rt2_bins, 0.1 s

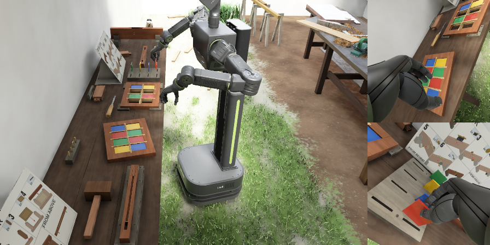R 283 -527 118, -5 0 -100, 96 -26 -5, 0, tips 13 33 104, 17 46 105, 3 45 104, -10 43 102, -23 42 92. L 396 357 268, 0 0 -100, -70 72 0, 39, tips 13 -14 105, 17 -65 106, 3 -65 105, -11 -66 102, -23 -68 92. Base. Camera 747 1710 1076, -25 -79 -55, -96 28 2

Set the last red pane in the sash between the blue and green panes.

0 141 145 128 129 136 127 255 128 128 128 128 128 128 128 128 128 128 128 128 128 128 128 128 128 128 128 128 128 130 128 128 128 128 128 128 128 128 128 128 128 128 128 128 128 128 128 128
